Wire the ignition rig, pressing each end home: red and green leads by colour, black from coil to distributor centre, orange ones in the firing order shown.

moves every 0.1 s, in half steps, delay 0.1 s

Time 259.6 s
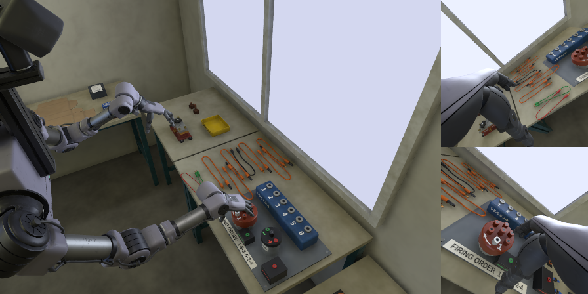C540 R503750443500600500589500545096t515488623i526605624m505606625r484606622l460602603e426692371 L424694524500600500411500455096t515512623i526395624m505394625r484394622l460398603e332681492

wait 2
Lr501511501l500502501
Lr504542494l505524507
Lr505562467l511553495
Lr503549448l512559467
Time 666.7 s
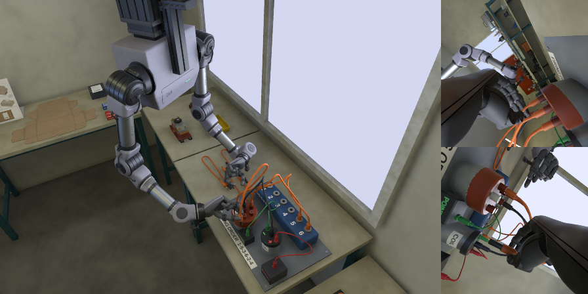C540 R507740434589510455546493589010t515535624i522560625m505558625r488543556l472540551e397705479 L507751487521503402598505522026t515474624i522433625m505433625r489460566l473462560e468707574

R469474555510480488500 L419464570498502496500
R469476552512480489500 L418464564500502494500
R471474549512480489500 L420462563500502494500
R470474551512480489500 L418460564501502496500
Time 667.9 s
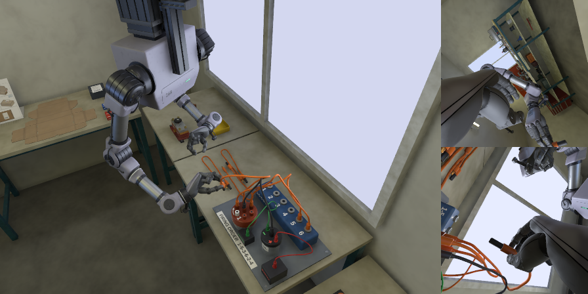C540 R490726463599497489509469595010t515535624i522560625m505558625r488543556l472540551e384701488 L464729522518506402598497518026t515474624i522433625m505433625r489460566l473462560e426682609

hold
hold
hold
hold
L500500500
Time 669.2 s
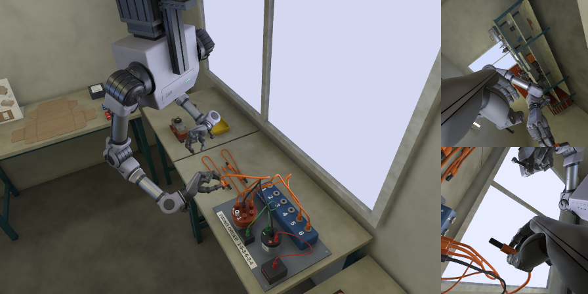C540 R490725464599496490508469595010t515535624i522560625m505558625r488543556l472540551e384701488 L463729523518505402598497518026t515474624i522433625m505433625r489460566l473462560e425680610

B507525500
B511538500
B514550500
Rt502516495i499492497m500492496 B517558500
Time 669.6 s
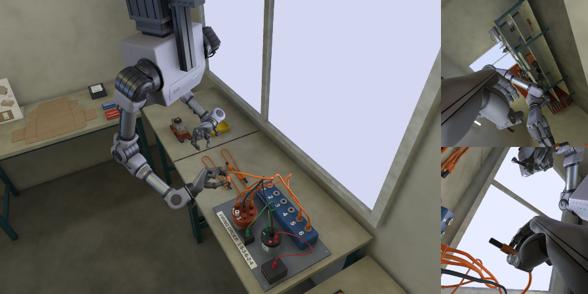C540 R498725471599496490508469595010t515535624i522560625m505558625r488543556l472540551e390701494 L471729530518505402598497518026t515474624i522433625m505433625r489460566l473462560e431680616

R502500501 B518564499
B518565499
B518564500
B516557500
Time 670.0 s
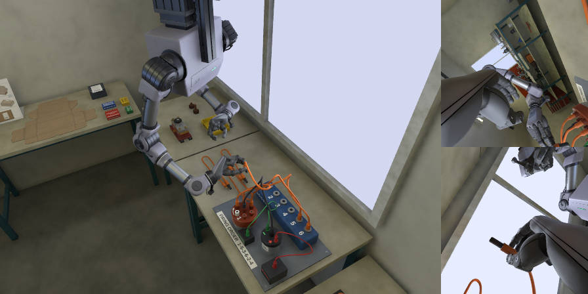C540 R519725489599496490508469595010t515534624i522561625m505558625r488543556l472540551e410701511 L492729548518505402598497518026t515474624i522433625m505433625r489460566l473462560e451680633

B514549500
B511539500
B507527500
Rt501517494i499490497m500491496 B503513500
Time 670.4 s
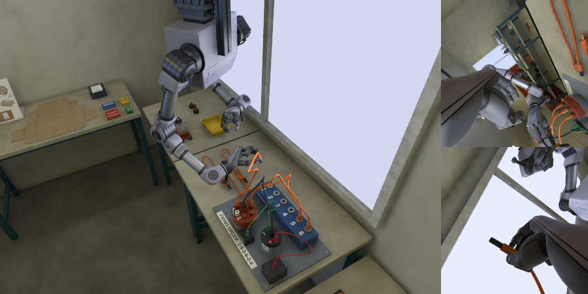C540 R534725503599496490508468595010t516534624i522561625m505558625r488543556l472540551e426701525 L507729561518505402598497518026t515474624i522433625m505433625r489460566l473462560e467680648

Rt501518494
Rt502519493i499489497
Rt502522492i499488496m500490495
Rt502523491m500489495
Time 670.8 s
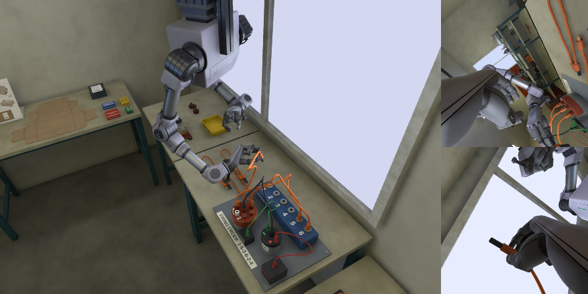C540 R535725503599496490508469595010t516534624i522561626m505558625r488543556l472540551e429701528 L508729562518505402598497518026t515474624i522433625m505433625r489460566l473462560e470680650

hold
hold
hold
hold
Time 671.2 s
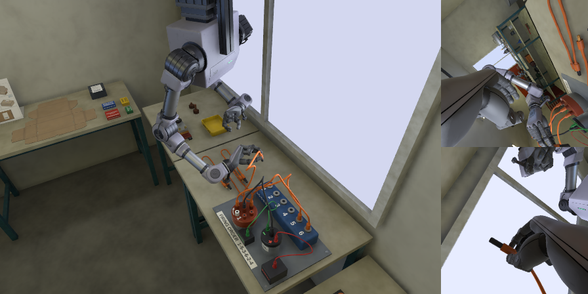C540 R534725504599496490508469595010t516535624i522561626m505557625r488543556l472540551e428701528 L508729562518505402598497518026t515474624i522433625m505433625r489460566l473462560e470680650

hold
R512512489499506502500t502524490i499487495m500488494
R525528477496514505500t502525490i499486495
R540542466495524509500
R549552458494530510500
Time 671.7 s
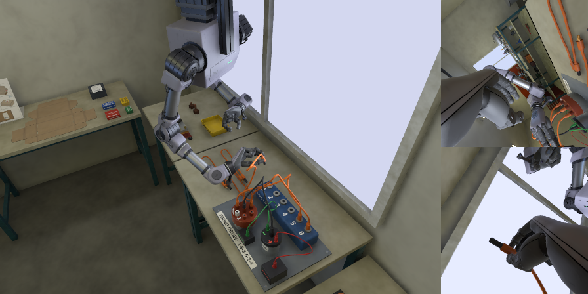C540 R538729500599497484515470594010t516535624i522561626m505557625r488543556l472540551e431701527 L508729562518505402598497518026t515474624i522433625m505433625r489460566l473462560e470680650

R556558453492532512500
R559560450493534515500
R559560450493534515500
R557558449491534516500
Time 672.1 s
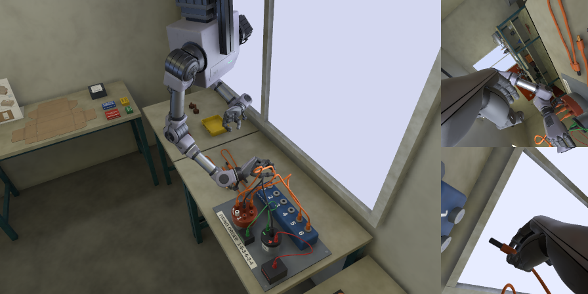C540 R548739491594503465535476591010t515535624i522561626m505557625r488543556l472540551e440704528 L508729562518505402598497518026t515474624i522433625m505433625r489460566l473462560e470680650

R551552446493534518500
R540544447493530518500
R522530453493524515500
R510516458490518512500
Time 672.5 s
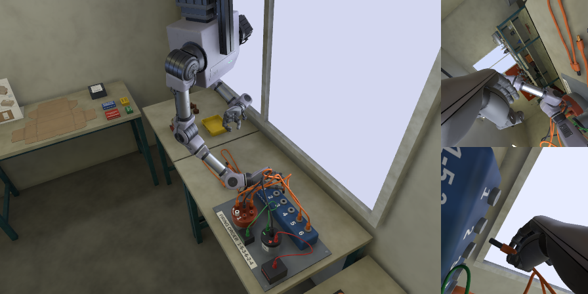C540 R558751478581511443558487580010t515535624i522561626m505557625r488543556l472540551e451706528 L508729562518505402598497518026t515474624i522433625m505433625r489460566l473462560e470680650

R501508474489512509500
R499502489491506508500
R498500499493502505500
R500498500
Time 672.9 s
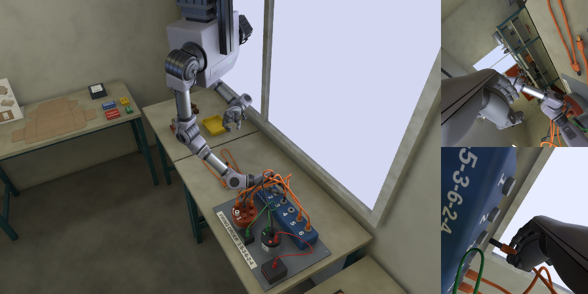C540 R559753474576512437564496577010t515535624i522561626m505557625r488543556l472540551e453706528 L508729562518505402598497518026t515474624i522433625m505433625r489460566l473462560e470680650

hold
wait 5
R499500502
hold
hold
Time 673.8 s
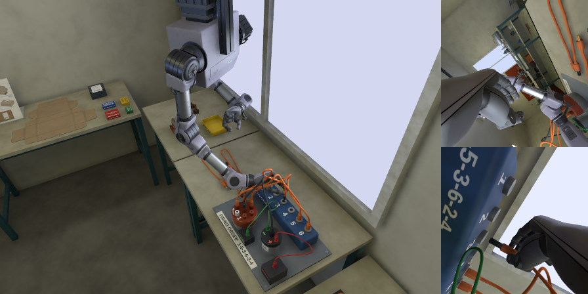C540 R559753474576511436564496577010t515535624i522561626m505557625r488543556l472540551e453706528 L508729562518505402598497518026t515474624i522433625m505433625r489460566l473462560e470680650

hold
R500500500502500501500
R501502498502500504500
R500504497501500508500
R501506498499500510500
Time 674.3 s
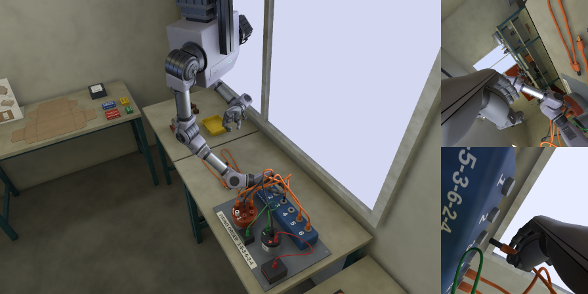C540 R558753474576512436564497576010t515535624i522561626m505557625r488543556l472540551e453706528 L508729562518505402598497518026t515474624i522433625m505433625r489460566l473462560e470680650

R501508498499500510500
R501506498500500506500
R501506498502500504500
R500508500
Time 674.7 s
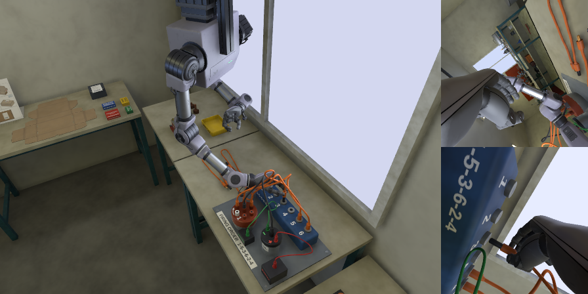C540 R559754474575517436564501576010t515535624i522561626m505557625r488543556l472540551e452706528 L508729562518505402598497518026t515474624i522433625m505433625r489460566l473462560e470680650

R500510500
R500510500
R500510500
R500510500
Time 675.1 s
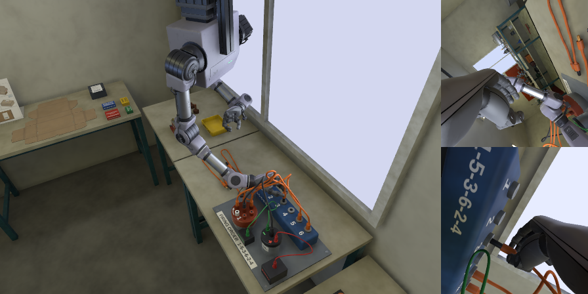C540 R559756473575518436564501576010t515535624i522561626m505557625r488543556l472540551e453706527 L508729562518505402598497518026t515474624i522433625m505433625r489460566l473462560e470680650

R500510500
R500512500
R500512500
R499512502
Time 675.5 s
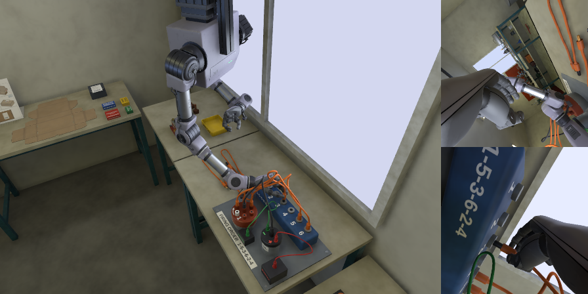C540 R559758473575518436564500576010t515535624i522561626m505557625r488543556l472540551e454706527 L508729562518505402598497518026t515474624i522433625m505433625r489460566l473462560e470680650

R497514503
R499514502
R498512499
R497512500
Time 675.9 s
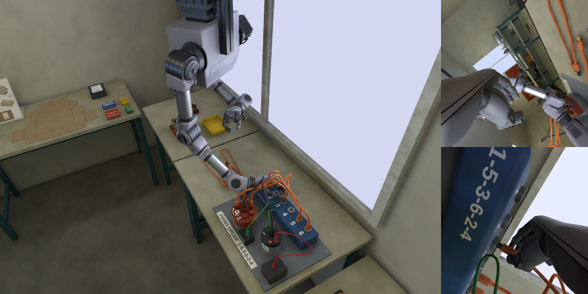C540 R559760474575517437564500576010t515535624i522561626m505557625r488543556l472540551e455706526 L508729562518505402598497518026t515474624i522433625m505433625r489460566l473462560e470680650

R499500502500500500500
R497498500500500503500
hold
hold
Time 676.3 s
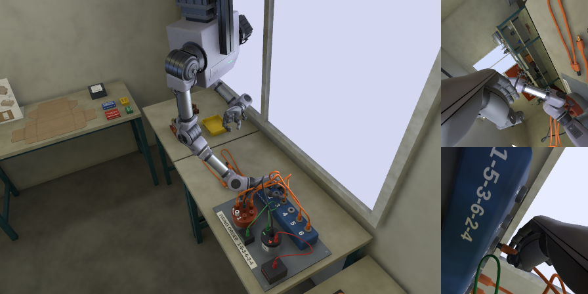C540 R559760474575518437564500577010t515535624i522561626m505557625r488543556l472540551e455706526 L508729562518505402598497518026t515474624i522433625m505433625r489460566l473462560e470680650

R500500500
hold
hold
Rt503529487i499484494m500486493
R497506500t506542476i498477489m500479488
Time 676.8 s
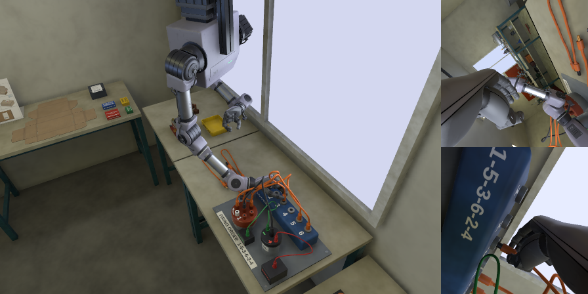C540 R559760473575518437564501577009t515535624i522561626m505557625r488543556l472540551e455706526 L508729562518505402598497518026t515474624i522433625m505433625r489460566l473462560e470680650

R496512499t507545473i498475488m500477487
R496516499t507545472
R494522500i498474488m500477486
R492526501m500476486
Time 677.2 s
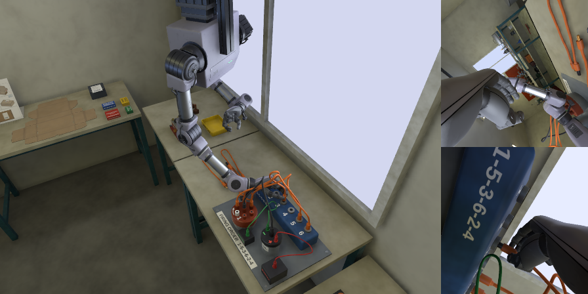C540 R559760473576517437564500577008t514536624i522561625m505558625r488543556l472540551e455706526 L508729562518505402598497518026t515474624i522433625m505433625r489460566l473462560e470680650

R492524501
R493520499
R493520499
R490524499
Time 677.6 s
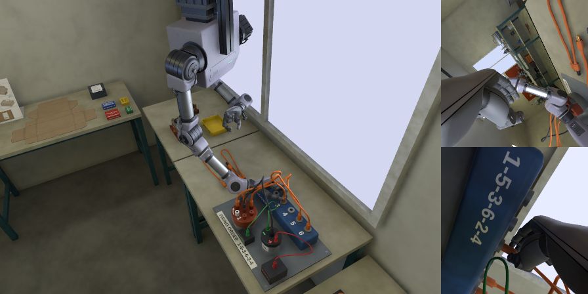C540 R559763473576517437564500577008t514536624i522561626m505558625r488543556l472540551e457707525 L508729562518505402598497518026t515474624i522433625m505433625r489460566l473462560e470680650

R490526499
R490528499
hold
hold
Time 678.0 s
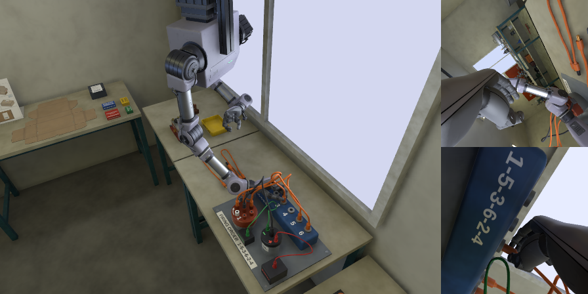C540 R559763473576515437564499577008t514536623i522561626m505558625r488543556l472540551e457706525 L508729562518505402598497518026t515474624i522433625m505433625r489460566l473462560e470680650

R494514500499500504500 Lt500502500i500497500m500497500
R499504502500500500500t506535481i498479491m500482490r500500502l500499501
R500502500t503512495i500494497m500496496r500499505l501498505
R500502500t501493500i500505499m500508499r500497509 Lt500501500
R493500505t500490501i501507500m500510500l500499505
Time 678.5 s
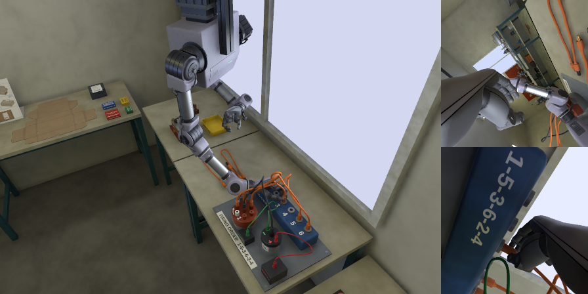C540 R559763473576515437564498577009t515536624i522561626m505558625r488542558l473539553e457707525 L508729562518505402598497518030t515475624i523430625m505430625r489460566l473462560e470680650

R487500512t500489501i501506500m500510501r500499505l500499504
R476494522t500494501m500505501
R468490528502500501500t500501500i500498500m500498500l500500502 L502502501
R461486533509500505500 L509510502500496503500
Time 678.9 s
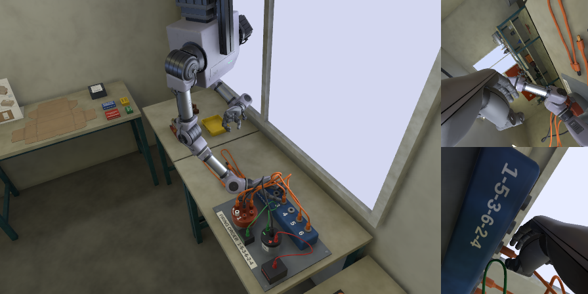C540 R556762475576515437564499577029t515525624i522568625m505569625r489540566l473537559e455706527 L508729562518505402598497518031t515476624i523430625m505430625r489460566l473462560e470680650

R457484534518500507500 L516518503502492507500
R452482541526500512500 L524524502502488510500
R446484551532500515500 L526528504502486513500
R446490557533500517500 L526530504502484513500
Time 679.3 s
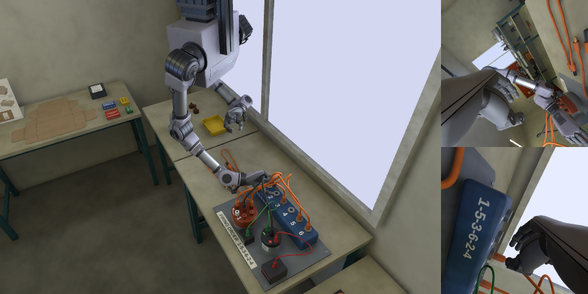C540 R549760481575524438564495577023t515528624i522566625m505566625r489540566l473538560e444704534 L510731563521506402598500521031t515476624i523430625m505430625r489460566l473462560e471681650

R445496558531502519500 L525528505502484510500
R449502556530502520500 L526526504502486510500
R451508558531502522500 L525526505502488510500
R452510559530502523500 L525526505502488510500
